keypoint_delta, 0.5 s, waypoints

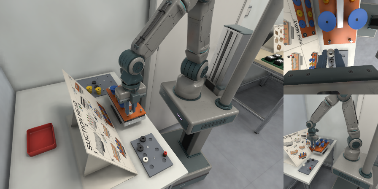R -17 480 484, 0 100 0, 87 0 49, 20. Base. Camera 621, 4 63 78, 100 -7 0

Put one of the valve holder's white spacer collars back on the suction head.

R489507516515499510481499490 B500500500
